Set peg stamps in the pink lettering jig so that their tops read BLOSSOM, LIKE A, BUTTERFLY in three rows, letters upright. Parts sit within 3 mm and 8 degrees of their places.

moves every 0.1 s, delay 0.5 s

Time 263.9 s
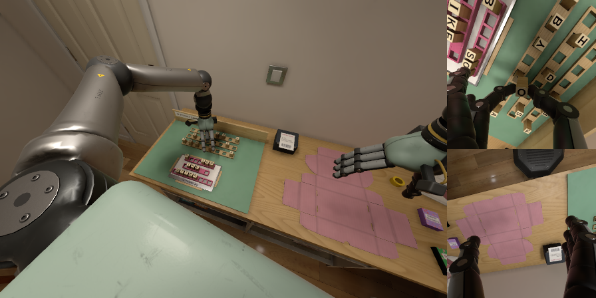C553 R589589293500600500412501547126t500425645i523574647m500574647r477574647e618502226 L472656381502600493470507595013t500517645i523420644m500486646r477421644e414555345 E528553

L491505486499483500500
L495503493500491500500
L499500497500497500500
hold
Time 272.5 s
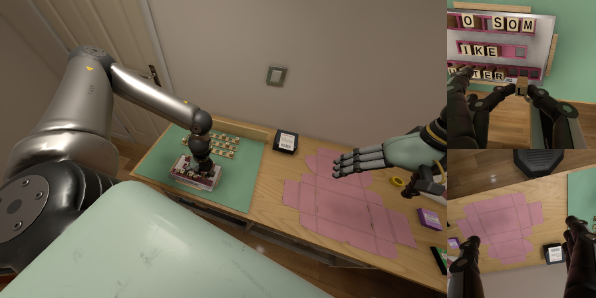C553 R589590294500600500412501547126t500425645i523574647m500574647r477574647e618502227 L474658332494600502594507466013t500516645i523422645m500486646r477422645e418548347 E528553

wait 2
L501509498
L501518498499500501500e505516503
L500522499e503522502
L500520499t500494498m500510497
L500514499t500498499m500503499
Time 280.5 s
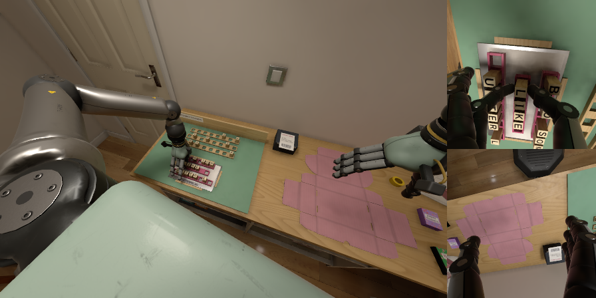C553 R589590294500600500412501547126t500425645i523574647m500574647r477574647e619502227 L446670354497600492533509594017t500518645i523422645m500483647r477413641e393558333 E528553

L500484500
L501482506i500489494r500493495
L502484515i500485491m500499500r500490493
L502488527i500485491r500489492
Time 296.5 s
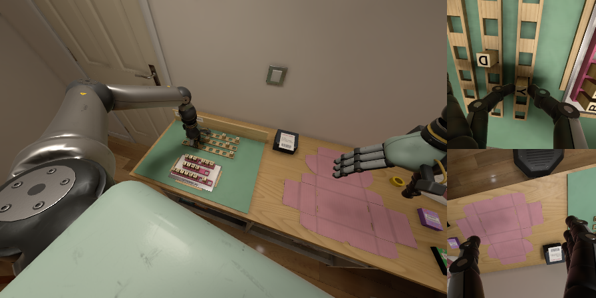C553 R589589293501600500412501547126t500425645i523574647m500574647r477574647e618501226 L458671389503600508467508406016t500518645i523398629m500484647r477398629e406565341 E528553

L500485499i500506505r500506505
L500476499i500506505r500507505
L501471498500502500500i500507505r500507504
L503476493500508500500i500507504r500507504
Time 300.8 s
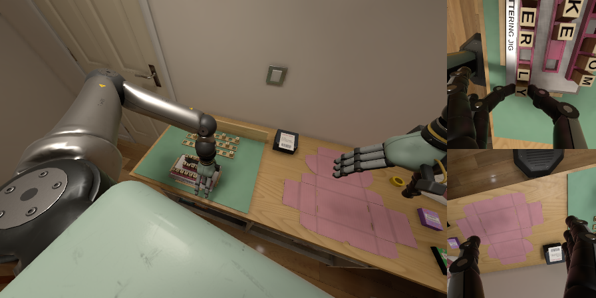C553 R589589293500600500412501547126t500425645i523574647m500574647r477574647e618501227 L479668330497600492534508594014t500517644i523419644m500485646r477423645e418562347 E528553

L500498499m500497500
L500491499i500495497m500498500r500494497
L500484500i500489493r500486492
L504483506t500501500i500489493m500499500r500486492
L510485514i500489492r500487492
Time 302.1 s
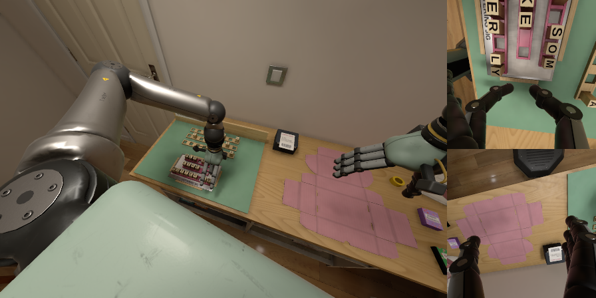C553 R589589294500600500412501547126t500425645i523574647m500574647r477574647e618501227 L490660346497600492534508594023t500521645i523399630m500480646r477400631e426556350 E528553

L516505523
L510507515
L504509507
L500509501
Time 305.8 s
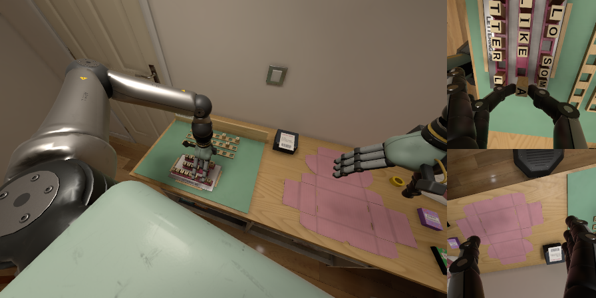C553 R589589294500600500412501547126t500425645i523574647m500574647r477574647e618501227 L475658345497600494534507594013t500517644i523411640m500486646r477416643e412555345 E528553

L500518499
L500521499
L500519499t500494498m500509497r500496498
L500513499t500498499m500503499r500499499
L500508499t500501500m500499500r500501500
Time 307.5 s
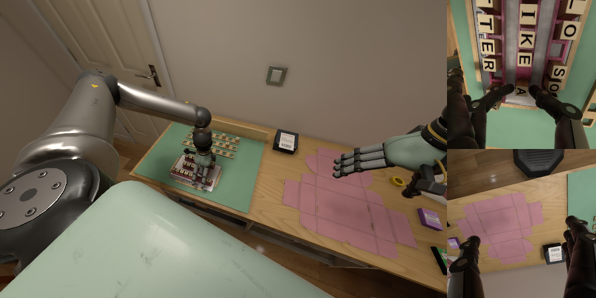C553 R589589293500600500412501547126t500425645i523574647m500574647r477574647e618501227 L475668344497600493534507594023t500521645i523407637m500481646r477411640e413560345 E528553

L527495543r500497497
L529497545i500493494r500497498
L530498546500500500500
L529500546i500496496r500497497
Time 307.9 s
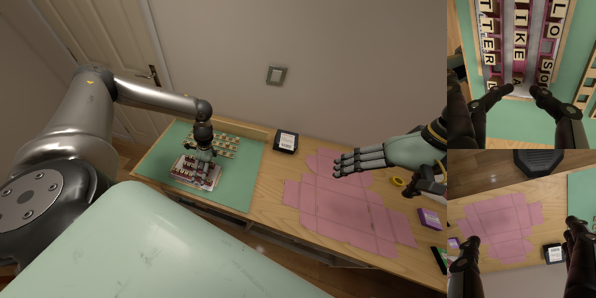C553 R589589294501600500412501547126t500425645i523574647m500574647r477574647e618501227 L477662347497600493534507594023t500521645i523403634m500480647r477401633e414557346 E528553

L526502540
L522504534
L516506526i500499499
L509507516
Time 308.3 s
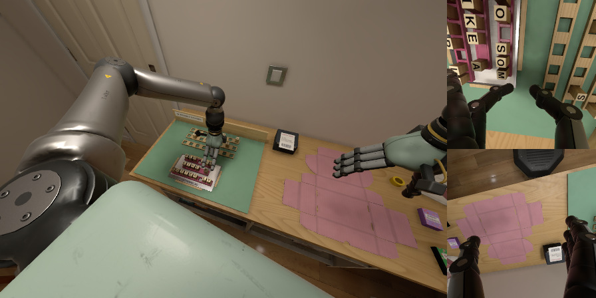C553 R589589293501600500412501547126t500425645i523574647m500574647r477574647e618501226 L488660365497600492534509594023t500521645i523402633m500480647r477401632e428555350 E528553

L504508507
L500508502
L499505499
hold
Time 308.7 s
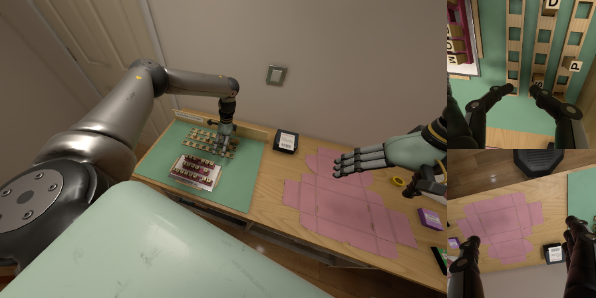C553 R589589293501600500412501547126t500425645i523574647m500574647r477574647e618501226 L500662383497600491534510594023t500521645i523398630m500480647r477398630e447557352 E528553

L499499499
hold
hold
hold
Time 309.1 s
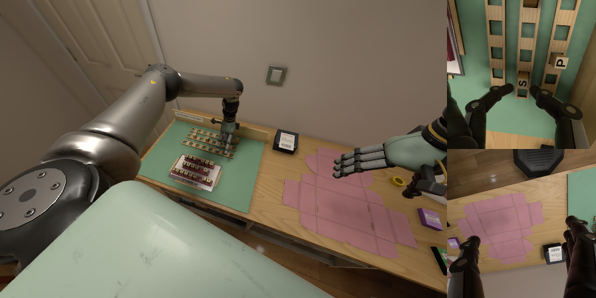C553 R589589293500600500412501547126t500425645i523574647m500574647r477574647e618501226 L502665388497600491534509594023t500521645i523397629m500480647r477398629e453560352 E528553

L499506499
L499512499500501500500t500499500m500502500
L499511499t500496500m500505500
L500507500
Lt500496500m500505500
Lt500496500m500505500
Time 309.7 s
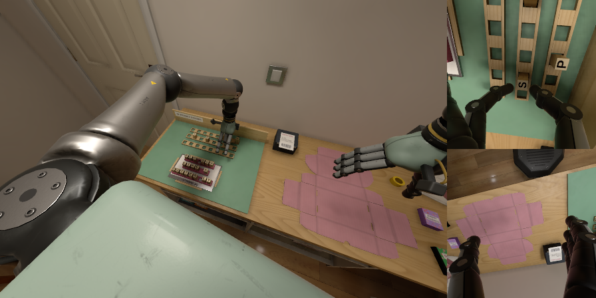C553 R589589293500600500412501547126t500425645i523574647m500574647r477574647e618501226 L502666388497600492534509594023t500521645i523397629m500480647r477398629e453561352 E528553

Lt500499500m500503499
Lt500496498i500503503m500508496r500503503
L500498499t500493497i500506505m500512495r500506505
L500493499t500492497i500506505m500512495r500506505
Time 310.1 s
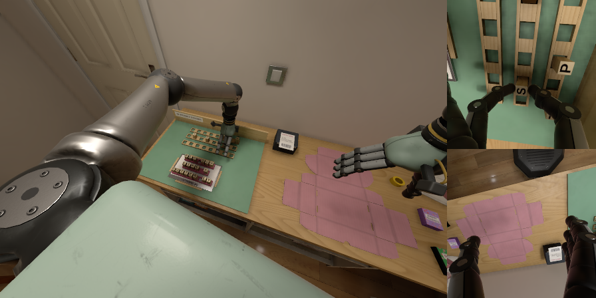C553 R589589293500600500412501547126t500425645i523574647m500574647r477574647e618501226 L502671388497600492534509593016t500518645i523397629m500484647r477398629e455563351 E528553

L499485498t500491497i500506505r500506505
L499476498i500506505r500506505
L498471498500499500500t500492497i500507505r500507505
L496476496500492500500i500507505
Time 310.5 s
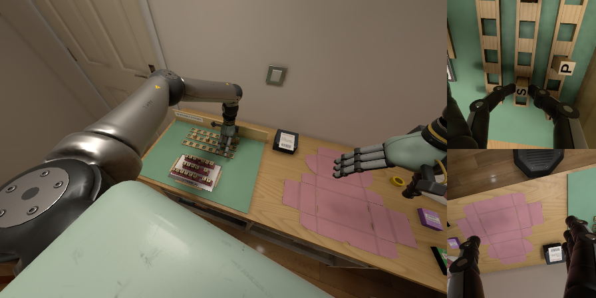C553 R589589293500600500412501547126t500425645i523574647m500574647r477574647e618501226 L502671388497600492534509593014t500518645i523398629m500486646r477398630e455563351 E528553

L492484494500483500500i500507504r500504503e488492502
L487490490499472500500i500506504r500505503e480496501
L483492487500462500500e472494500
L480494485500456500500i500504502r500501501e466499498
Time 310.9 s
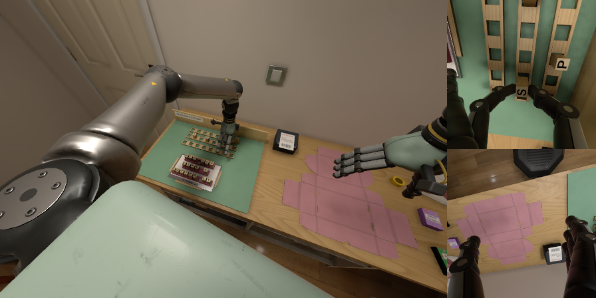C553 R589589293500600500412501547126t500425645i523574647m500574647r477574647e618501226 L502663388497600492534509594013t500517645i523406636m500486646r477406637e452558352 E528553

L479493484500452500500i500501501r500502501e463505496
L477495482500449500500e460507492
L478496483500450500500i500501500r500501500e463507491
L479497484500450500500i500497498r500501500e467507491
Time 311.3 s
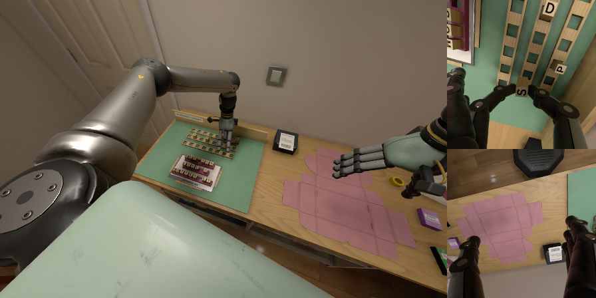C553 R589590293500600500412501547126t500425645i523574647m500574647r477574647e618502226 L499658386499600491510509599013t500517645i523413641m500486646r477412640e445556352 E528553

L479498483500449500500i500497498r500502501e469506490
L479498483500449500500i500501500r500504502e471505489
L479499482499449500500i500501501e474506489
L479501483499450500500i500502501e475505488
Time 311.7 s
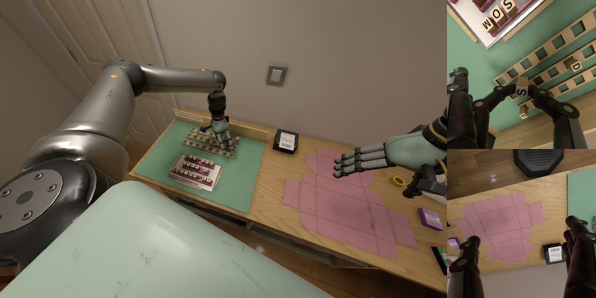C553 R589589293500600500412501547126t500425645i523574647m500574647r477574647e618501226 L491655379504600493442508581013t500517645i523415642m500486646r477416643e428556350 E528553

L479501483500450500500e479505489
L479501483500449500500i500499499r500502501e481504489
L480503483499451500500i500501500e485502491
L482504485499456500500
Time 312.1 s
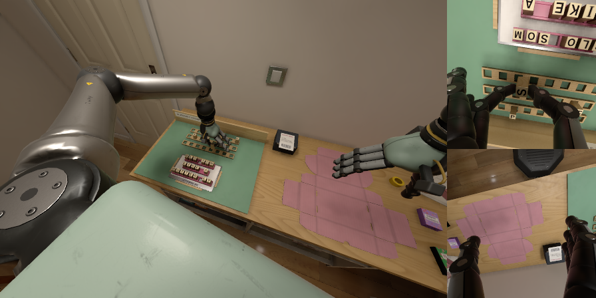C553 R589590293500600500412501547126t500425645i523574647m500574647r477574647e618502227 L480655372508600499401508509013t500517645i523415642m500486646r477418644e410560343 E528553

L485504488499462500500i500503501
L489505491500472501500i500504502
L493506493500482501500
L497504496500491500500i500504502
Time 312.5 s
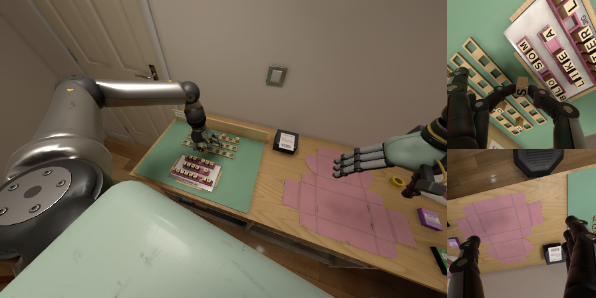C553 R589590293500600500412501547126t500425645i523574647m500574647r477574647e618502227 L471655365506600504422507438013t500517645i523415642m500486646r477420645e400561338 E528553

hold
L500499499
hold
L500500499
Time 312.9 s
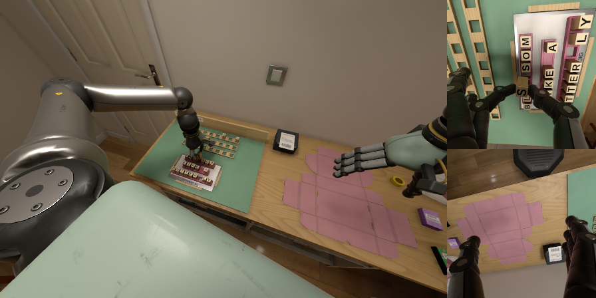C553 R589589294501600500412501547126t500425645i523574647m500574647r477574647e618501227 L465657361503600506462506408013t500517645i523419644m500486646r477421645e397562336 E528553

L500509499
L500518499499500501500
L500521499
L500519499t500494498m500509497
L500514498t500498499m500503499
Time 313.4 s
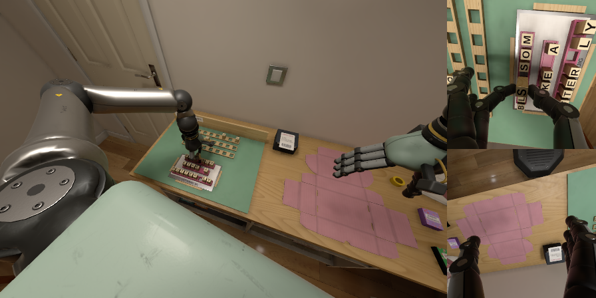C553 R589589294500600500412501547126t500425645i523574647m500574647r477574647e618501227 L465658360503600506466506406013t500517645i523422645m500486646r477421645e397562336 E528553

L500507498t500501500m500499500
L500502499
Lt500501500
Lt500501500m500499500
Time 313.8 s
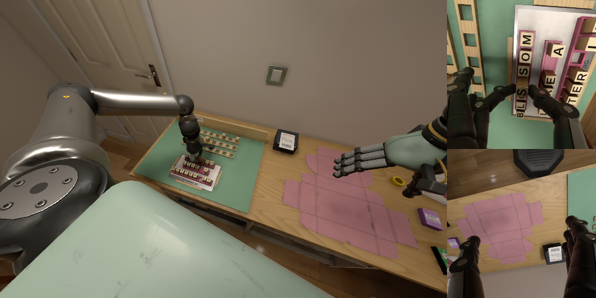C553 R589589294500600500412501547126t500425645i523574647m500574647r477574647e618501227 L465666360502600505466505406013t500517645i523422645m500486646r477421645e399566337 E528553

Lt500503500m500497500
Lt500503500
Lt500502500i500494497r500494497
L500498499i500486492m500498500r500487492
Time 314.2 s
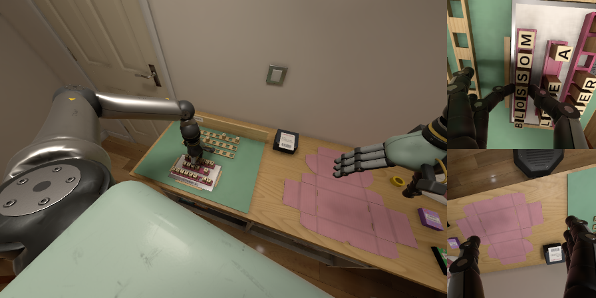C553 R589589293501600500412501547126t500425645i523574647m500574647r477574647e618501227 L465669360502600505466505406016t500518645i523422645m500484646r477421645e399567337 E528553

L500491499i500484491r500486492
L501484500500501500500i500485490r500487491
L507482504500506500500i500489491r500489491
L515485509500513500500i500492493r500493494
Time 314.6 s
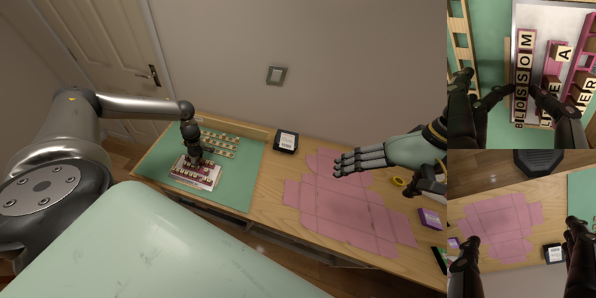C553 R589589294500600500412501547126t500425645i523574647m500574647r477574647e618501227 L465669360502600505466505406021t500521645i523422645m500482646r477421645e399567337 E528553

L526489517501522500500r500492493e524494515
L536492524501530500500
L542494529501535500500i500498499r500496496
L545496531500538499500r500496496
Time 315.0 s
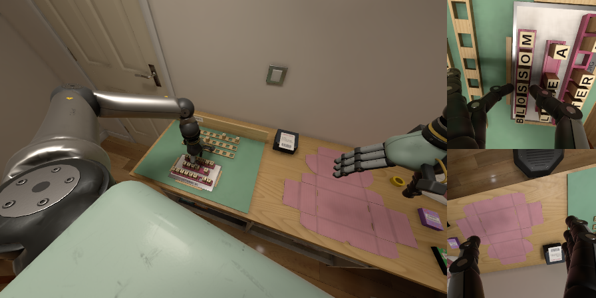C553 R589589294501600500412501547126t500425645i523574647m500574647r477574647e618501227 L465664361502600505464505407023t500521645i523405635m500480646r477405635e399565337 E528553

L545497532500539499500
L545498531501539499500r500496496e553495515
L545499531501539499500
L544500531501539499500
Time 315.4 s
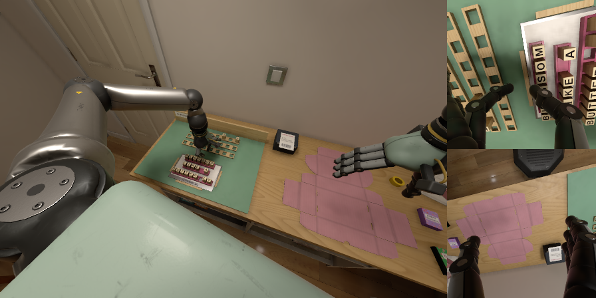C553 R589589294501600500412501547126t500425645i523574647m500574647r477574647e618502227 L478661369504600504433506426023t500521645i523398630m500480646r477400632e412564345 E528553

L540503528501535499500
L533504524501529499500
L524506517501521499500
L515506511501514500500
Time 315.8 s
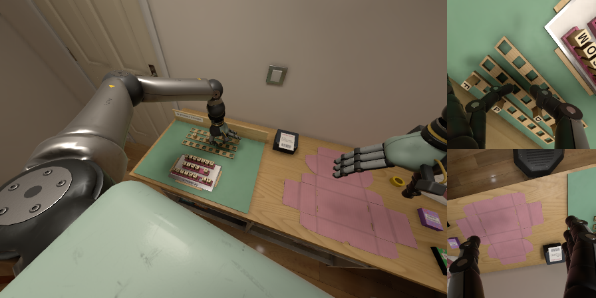C553 R589589293501600500412501547126t500425645i523574647m500574647r477574647e618501226 L498660384507600501403507476023t500521645i523397629m500480646r477400632e435562351 E528553

L506508505501507500500
L501508501
L498505499500500500500
hold
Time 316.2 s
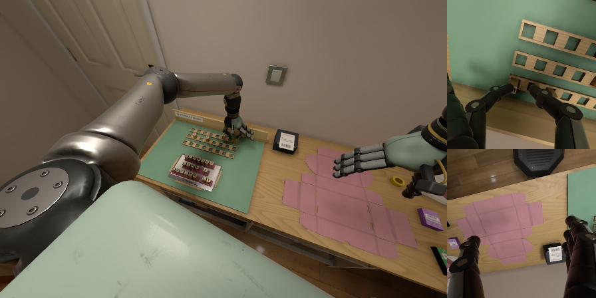C553 R589589293500600500412501547126t500425645i523574647m500574647r477574647e618501226 L512662394508600497402509520023t500521645i523397629m500480646r477400632e454562351 E528553

hold
hold
hold
hold
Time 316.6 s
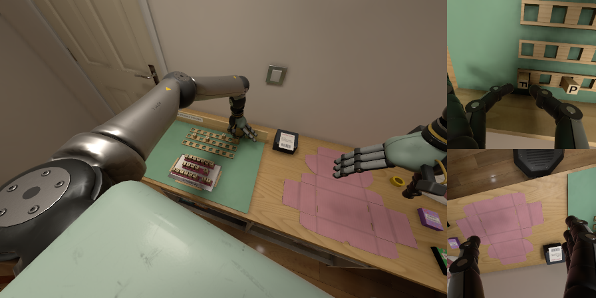C553 R589589293500600500412501547126t500425645i523574647m500574647r477574647e618501226 L517666398508600496406509533023t500521645i523397629m500480646r477400632e464565350 E528553

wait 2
L499505498
L499510498t500499500m500501500r500497497
L499511498t500495500m500505500
L500507499
Lt500495500m500505500
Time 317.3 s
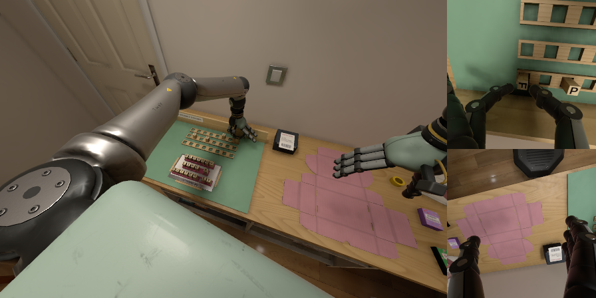C553 R589589293500600500412501547126t500425645i523574647m500574647r477574647e618501226 L517666398508600496406509533023t500521645i523397629m500480646r477400632e464565350 E528553

L499500498t500498500m500505500
Lt500498499m500504498
Lt500495498i500503502m500508496r500499499
L499498498t500491497i500506505m500512495r500502502
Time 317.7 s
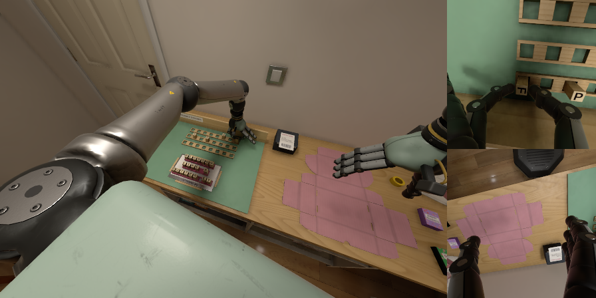C553 R589589293500600500412501547126t500425645i523574647m500574647r477574647e618501226 L517671398508600496406509533017t500518645i523397629m500484647r477401632e466568349 E528553

L499492498i500506505r500505504
L499485499i500506505m500512496r500506504
L499476499t500492497i500506505r500506504
L498471497500501500500i500507505r500506504
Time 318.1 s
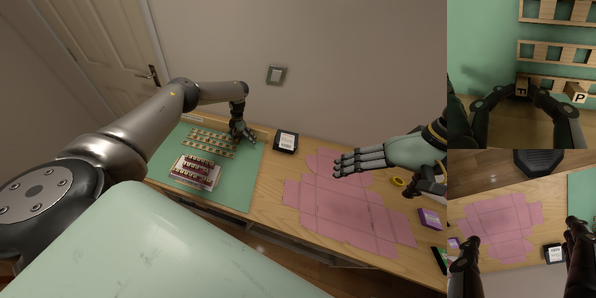C553 R589589293500600500412501547126t500425645i523574647m500574647r477574647e618501226 L517671398508600496406509533015t500518645i523397629m500485647r477401633e466568349 E528553

L493476490500505500500i500507505r500507504e485481503
L487484483500511500500
L478490473500518500500i500504503r500505503
L471492464500525500500i500502501r500505502
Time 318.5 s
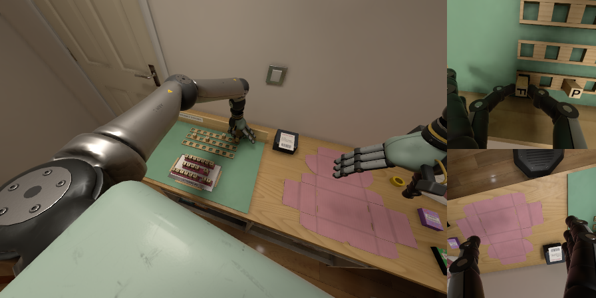C553 R589589293500600500412501547126t500425645i523574647m500574647r477574647e618501226 L517665398508600496406509533013t500516645i523405636m500486646r477409638e464564350 E528553

L467494458500530500500
L465495454500532501500i500499499r500503501
L464496452500533501500r500503501
L464497452500533501500e462490494
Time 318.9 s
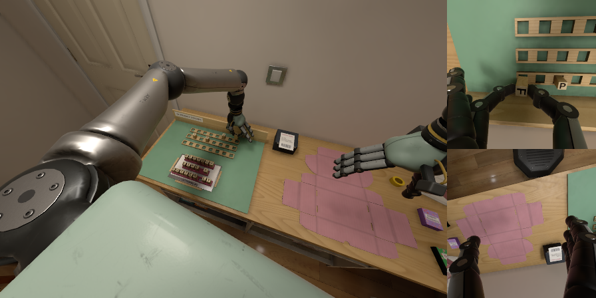C553 R589590293500600500412500547126t500425645i523574647m500574647r477574647e618501226 L513658393507600496411508544013t500516645i523412640m500486646r477415642e456558351 E528553

L464499452499533501500e465491493
L464500452499533500500e468496490
L464501453499533500500e469499489
L464501453500533501500e470501489
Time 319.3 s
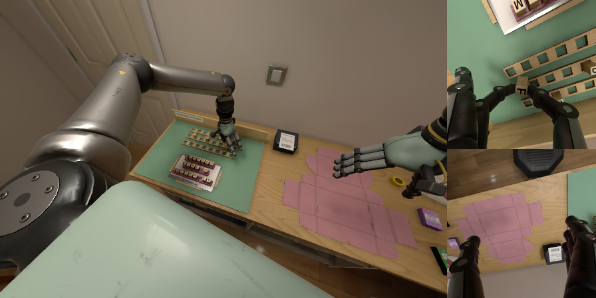C553 R589589293500600500412501547126t500425645i523574647m500574647r477574647e618501226 L497655372504600494444507583013t500516645i523417643m500486646r477420644e431552351 E528553

L469502459500529501500e477499491
L474505464500525500500
L481506474500518500500
L487506483499512501500
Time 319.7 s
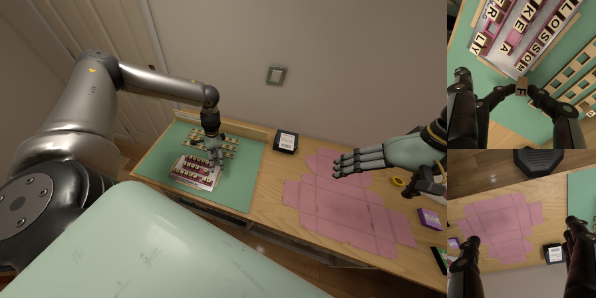C553 R589589293500600499412501547126t500425645i523574647m500574647r477574647e618501227 L483655354501600493485507599013t500516645i523416643m500486646r477422644e419549347 E528553

L494503491
hold
L500499499500500500500
hold
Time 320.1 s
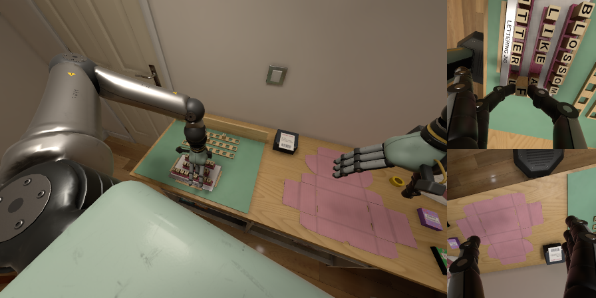C553 R589590294500600500412501547126t500425645i523574647m500574647r477574647e618502227 L470657336498600494529506596013t500516645i523416643m500486646r477422644e406551342 E528553

hold
hold
hold
hold
L501500500
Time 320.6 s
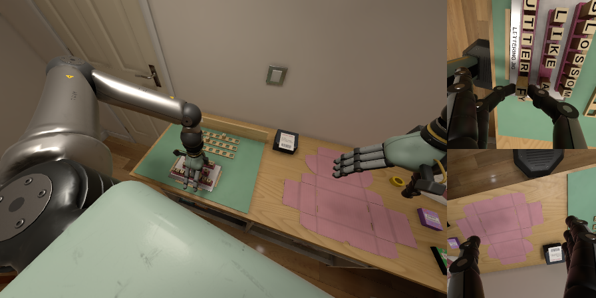C553 R589590294500600500412501547126t500425645i523574647m500574647r477574647e618502227 L468658334497600493534507594013t500516645i523416643m500486646r477422644e406552342 E528553

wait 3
L500508499
L500517499499500501500
L500521499
L500519499t500494498i500496498m500509497
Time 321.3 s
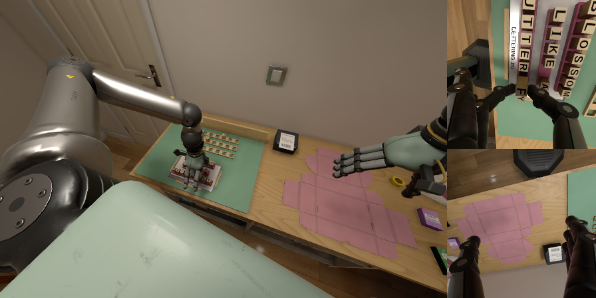C553 R589590294500600500412501547126t500425645i523574647m500574647r477574647e618502227 L468658334497600493533508594013t500516645i523416643m500486646r477422644e406552342 E528553

L499514499t500498499i500499499m500503499
L499508499t500501500i500501500m500499500
hold
Lt500501500
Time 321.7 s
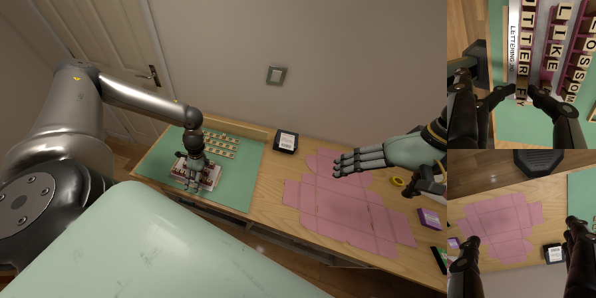C553 R589590294500600500412501547126t500425645i523574647m500574647r477574647e618502227 L468664334496600492533509594013t500516645i523416643m500486646r477422644e408555343 E528553

Lt500501500i500498500m500499500
Lt500503500i500496498m500497500r500496498
Lt500504500m500497500
Lt500503500i500494497r500491496
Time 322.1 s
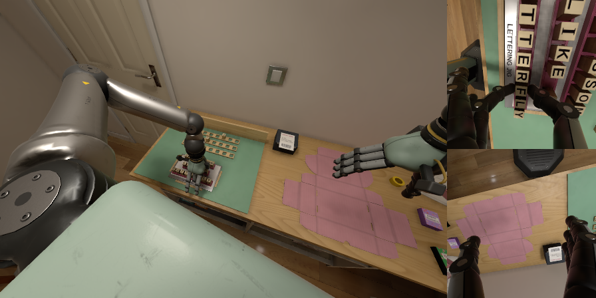C553 R589590293500600500412501547126t500425645i523574647m500574647r477574647e618502227 L468669334496600492533509594016t500518645i523417643m500484647r477422644e409557343 E528553

L500498499i500490493r500486492
L500491499i500489492m500499500r500485490
L499483500t500501500m500498500r500488491
L495476507t500505500i500493494m500495500r500491493
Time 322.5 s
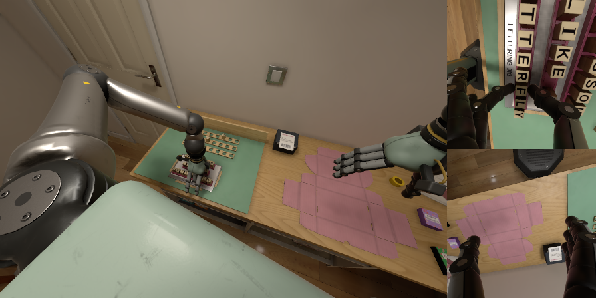C553 R589590294500600500412501547126t500425645i523574647m500574647r477574647e618502227 L468669334496600492533509594021t500520645i523413641m500482647r477419643e409557343 E528553

L490473516t500508500i500496496m500492500
L484474528i500496496r500497497
L478477538i500496496r500498499
L475479546500499500500i500498498
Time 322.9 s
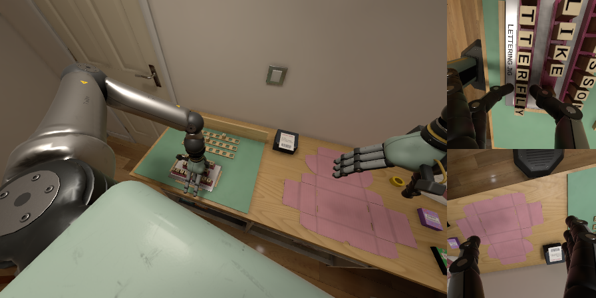C553 R589590293500600500412501547126t500425645i523574647m500574647r477574647e618502227 L468666334496600492533509594023t500522645i523404635m500480647r477405635e409556343 E528553

L473482549
L472483551i500495496
L472484550
L475486545i500494494e506491503
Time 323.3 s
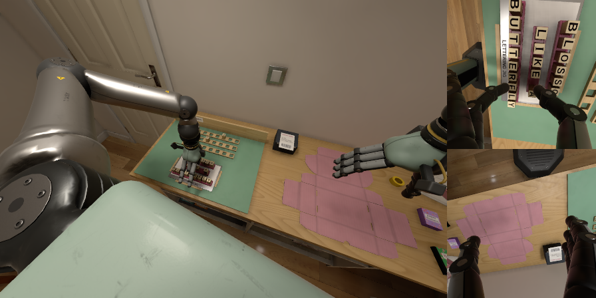C553 R589590294500600500412501547126t500425645i523574647m500574647r477574647e618502227 L461654347496600492533509594038t500529645i523402633m500473647r477398629e400551338 E528553

L479488538i500497497e508493505
L485489527i500497497e506497504
L490492516e507495504
L495495508e505497503
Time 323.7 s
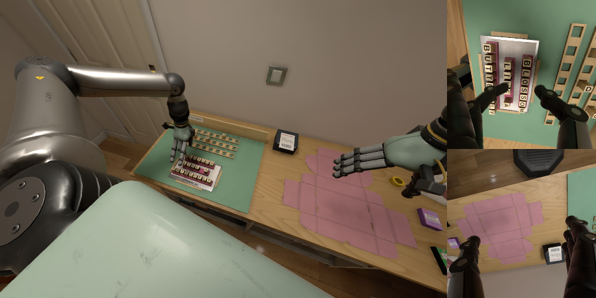C553 R589590294500600500412501547126t500425645i523574647m500574647r477574647e618502227 L449647369497600492533509594040t500529645i523401632m500472647r477397629e396549335 E528553

hold
hold
hold
hold
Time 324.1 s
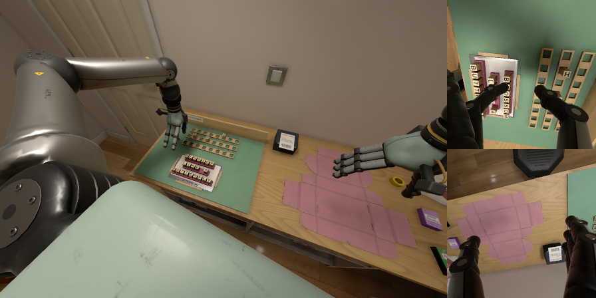C553 R589589293501600499412501547126t500425645i523574647m500574647r477574647e618501226 L442643382496600492533509594040t500530645i523400631m500472647r477398629e398546336 E528553

hold
hold
L501499498
hold
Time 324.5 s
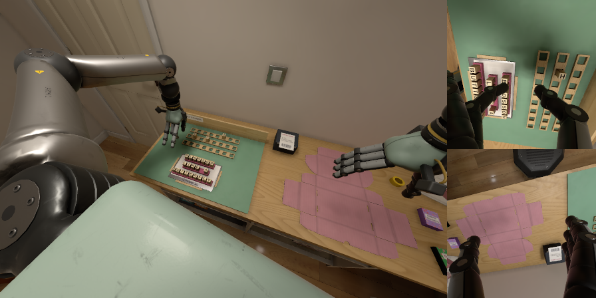C553 R589589293501600500412501547126t500425645i523574647m500574647r477574647e618501227 L442643383496600492533509594040t500530645i523400631m500472647r477398629e398546337 E528553

hold
hold
L500498498
hold
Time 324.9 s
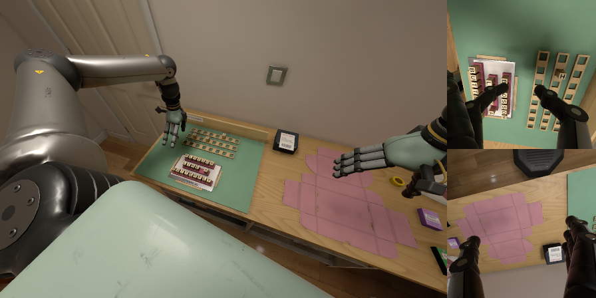C553 R589589293501600500412501547126t500425645i523574647m500574647r477574647e618501227 L442643383496600492533509594040t500530645i523400631m500472647r477398629e398546337 E528553

hold
